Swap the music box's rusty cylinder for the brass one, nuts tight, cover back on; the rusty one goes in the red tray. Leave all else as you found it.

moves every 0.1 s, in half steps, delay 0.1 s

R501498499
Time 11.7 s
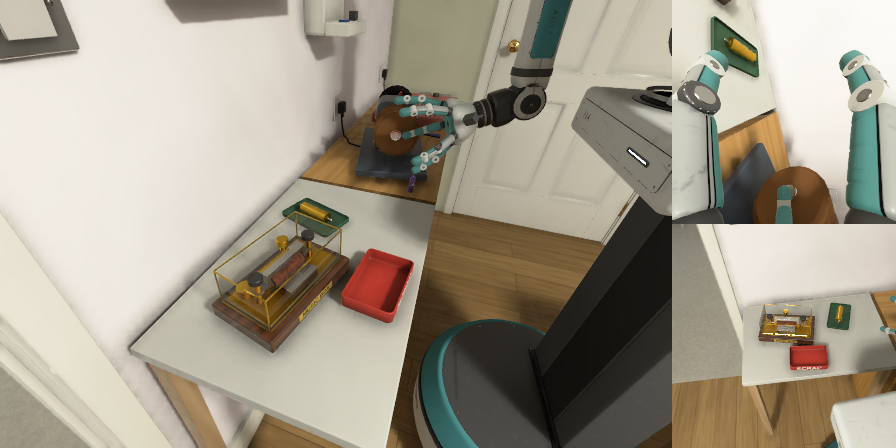C536 R545562434406535503494474596158t500410647i585472647m553573647r447573647l415472647e605439430

R498498496497498500500t500502500i498501500m499498500r501498500l502501500
R487498481491492498500t500505500i495502500m497496500r503496500l505502500
R475496465483484495500t500509500i492503500m495493500r505493500l508503500
R461492441473476492500t500510500i490503500m494492500r506492500l510503500
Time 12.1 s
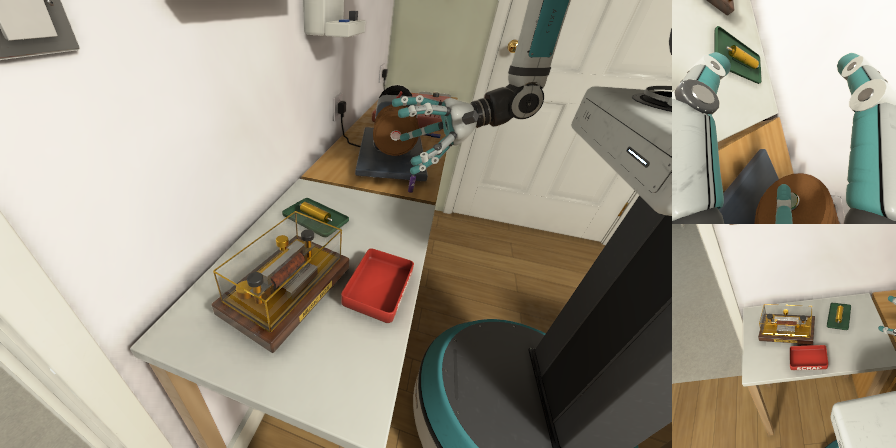C536 R542562430407536495488481597153t500415647i580474647m550569647r450569647l420474647e603438428

R454488425467470486500t500510500i490503500m494491500r506491500l510503500
R455488415465468479500t500507500i490503500m494491500r506491500l510503500
R459486413466468472500t500506500i490503500m494491500r506491500l510503500
R465486413470468465500t500505500i490503500m493491500r507491500l510503500
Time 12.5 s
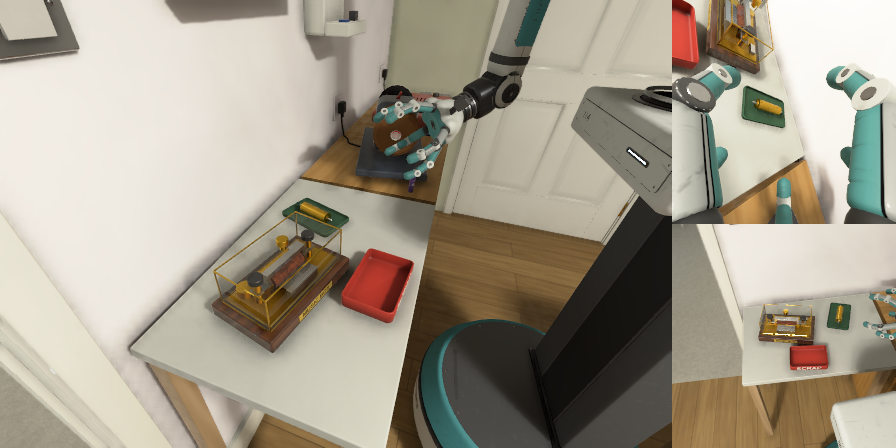C536 R532560411418544465465510593129t500426647i568478647m542558647r457558647l432478647e597433417

R469486414473468461500t500506500i490503500m493491500r507491500l510503500
R474486418480472456500t500507500i490503500m493491500r507491500l510503500
R474484424490476451500t500508500i489504500m493491500r507491500l511504500
R473482431498480451500t500508500i489504500m493491500r507491500l511504500
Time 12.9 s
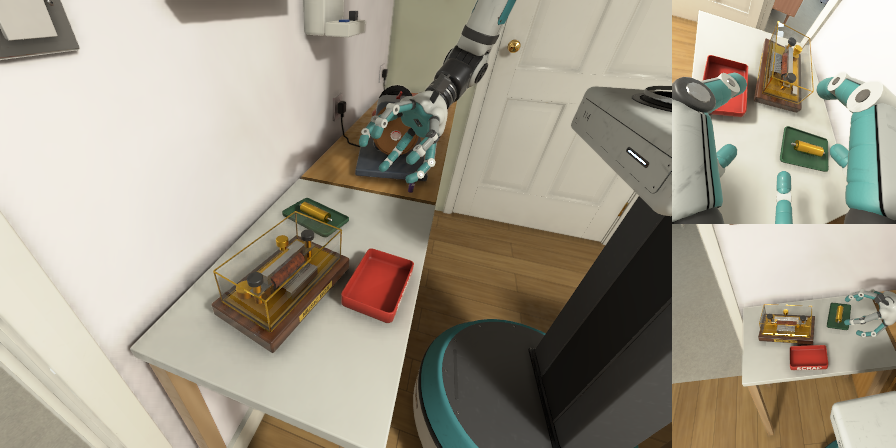C536 R526558393445561442454536581106t500434647i557481647m535548647r465548647l443481647e594427403

R471482437507486450500t500509500i489504500m493491500r507491500l511504500
R461482444516494455500t500509500i489504500m493490500r507490500l511504500
R452482449523500462500t500509500i489504500m493490500r507490500l511504500
R442482451528504471500t500509500i489504500m493490500r507490500l511504500
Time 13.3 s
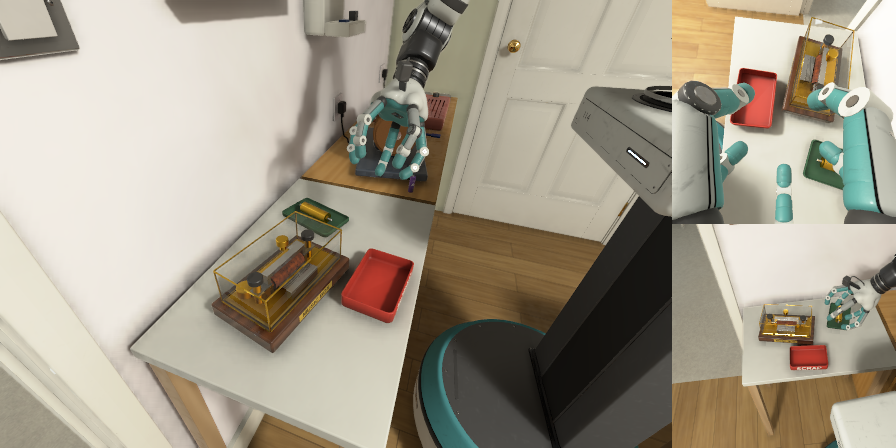C536 R518555380473581448463541583081t500445647i544486647m527537647r473537647l456486647e592423389

R430484449530508481500t500510500i488504500m493490500r507490500l512504500
R423484445529514491500t500511500i488503500m493490500r507490500l512503500
R420484443526516501500t500511500i494502500m496495500r504495500l506502500
R424486441520516510500t500511499i494502499m496495499r504495499l506502499
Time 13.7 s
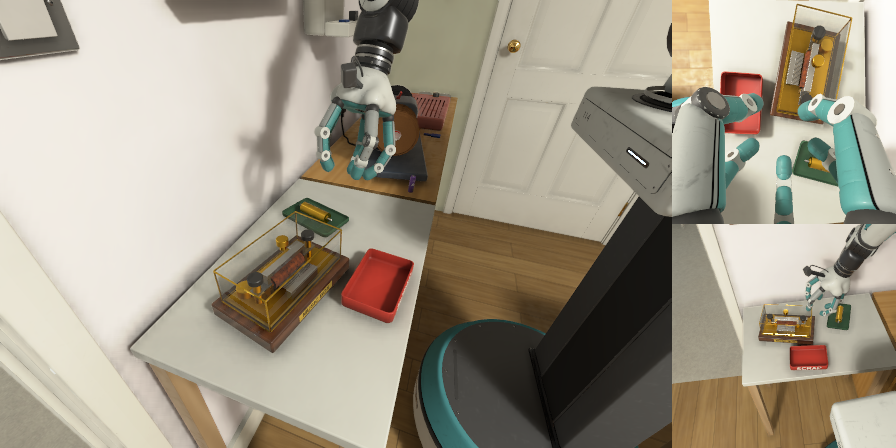C536 R501552368477592469473525593056t500457647i532490647m519526647r481526647l468490647e589423378

R430488438515514513500t500511499i496501499l504501499
R438490440511512515500i498500499m499499499r501499499l502500499
R455492452507510514500t500507497i488504495m493490495r507490495l512504495
R474494469502506510500t500500501i499500500m500499500r500499500l501500500
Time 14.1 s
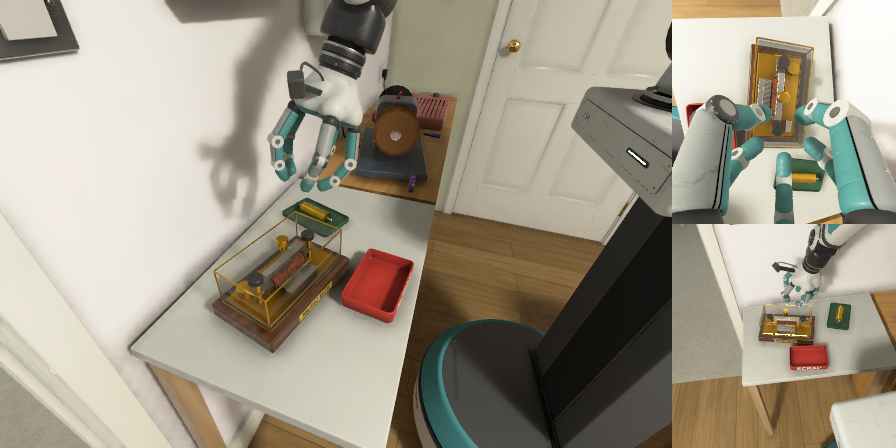C536 R487550356466592480480513597043t500468646i528491646m517523646r483523646l472491646e585425371

R491496486t500502501i500500501l500500501
hold
Rt500504498i495502498m497496498r503496498l505502498
Rt500514494i481506491m488484491r512484491l519506491
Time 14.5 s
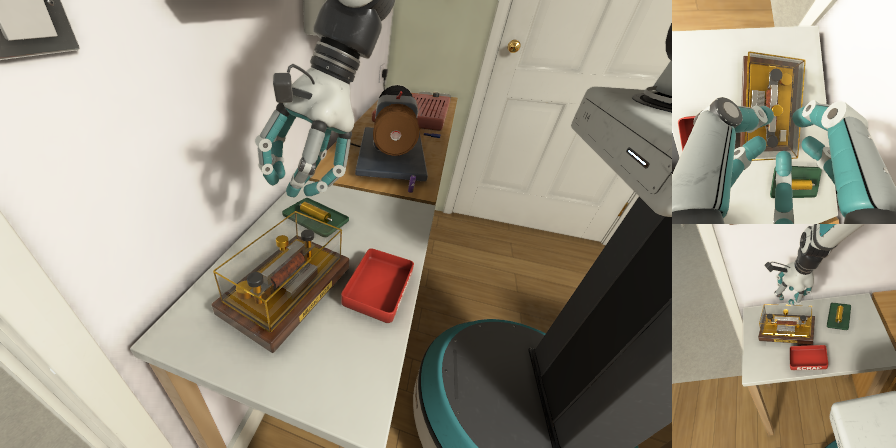C536 R485550354464591480480513597041t500470646i526491646m516522646r484522646l474491646e585426370

Rt500501501i501500501m501501501r499501501l499500501
Rt500498502i506498503l494498503
Rr493510505
hold
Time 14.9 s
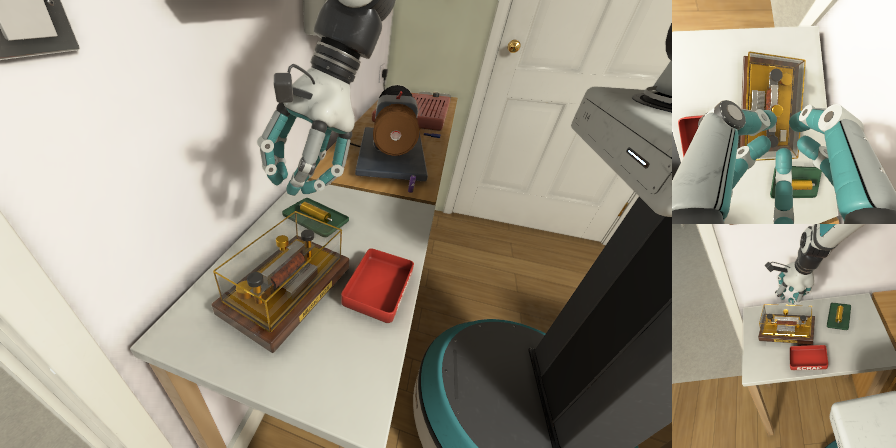C536 R485550354464591480480513597038t500472646i525492646m516521646r484521646l475492646e585426370

R504496504
hold
R504496504
hold
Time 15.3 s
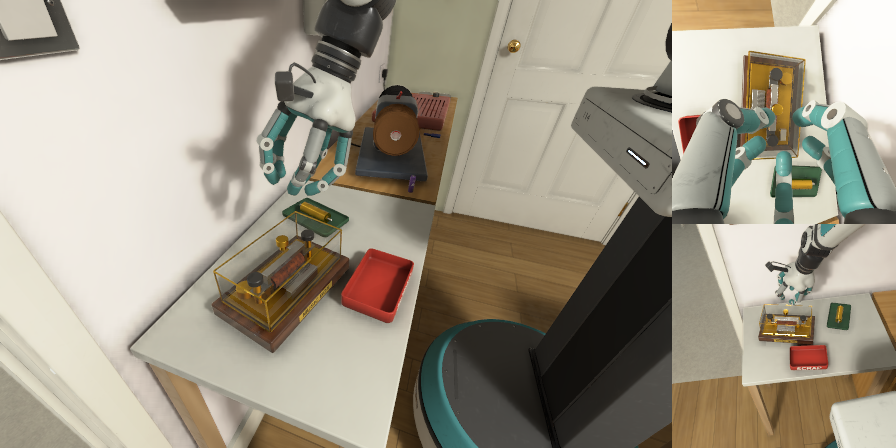C536 R486550354464591480480513597041t500471647i527491647m517523647r483523647l473491647e585425370

hold
R499520499500502500500t500501500i498501500m499499500r501499500l502501500
R494544498t500505500i496501500m497497500r503496500l504501500
R491568495t500507497i489503495m493491495r506492496l511503495
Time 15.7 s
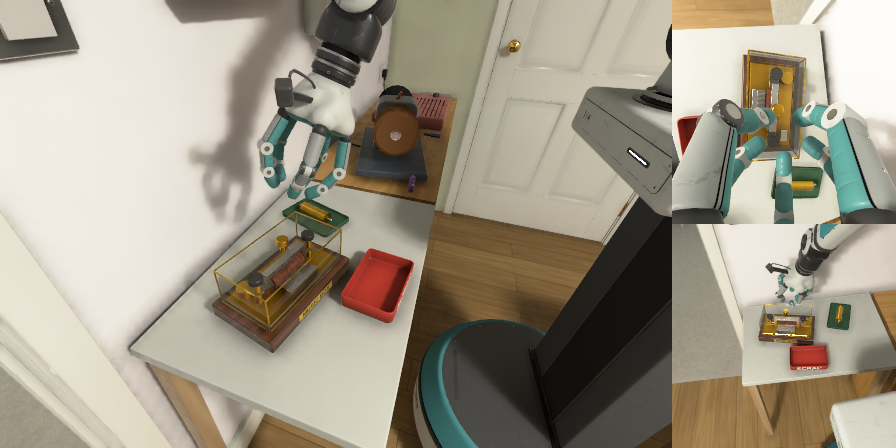C536 R485555354464591481481513597039t500472647i526492647m516522647r484522647l474492647e582428370

R491578495t500501500i498500500m499499500r501499500l501501500
R493566496t500500501i499500500m500499500r500499500l501500500
R496544499t500508497i490504495m494491495r507491495l510504495
R500522500t500500501i501500501m501501501r499501501l499500501
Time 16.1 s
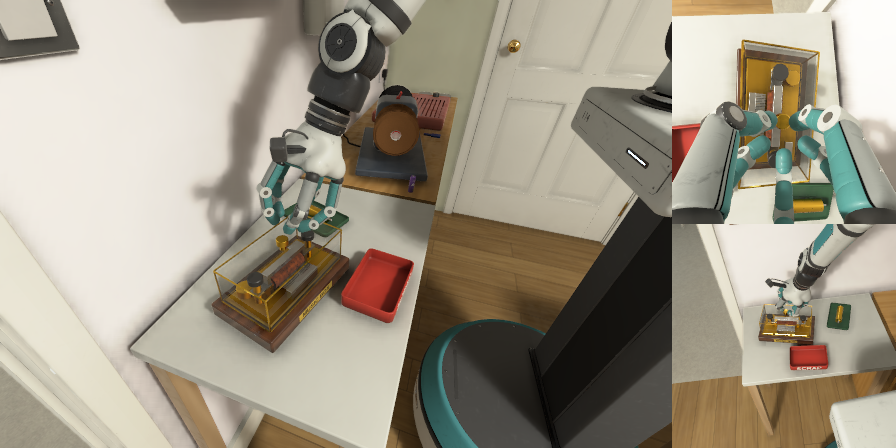C536 R483569353464591481481513597029t500476646i521493645m513518645r487518645l479493645e573435369

Rt500500501m501502501r499502501
Rt500496502
hold
hold
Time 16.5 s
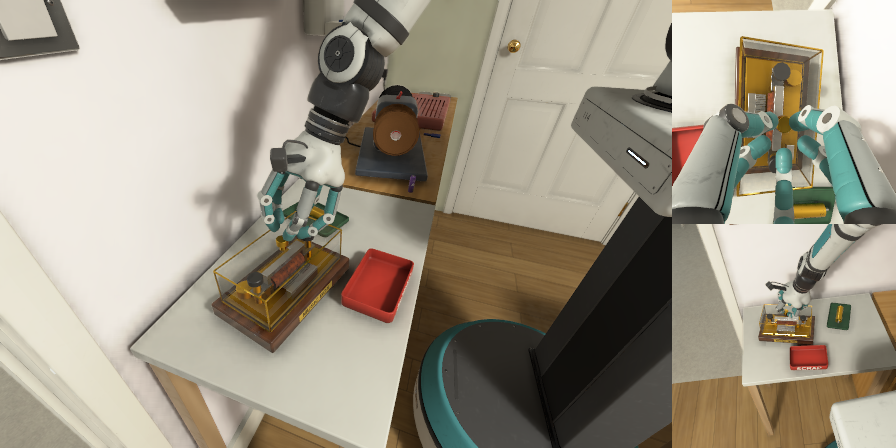C536 R483570353463591481481513597031t500476647i522493646m514519646r486519646l478493646e572436369

R496512499
R491526495
R491528495
R493520496
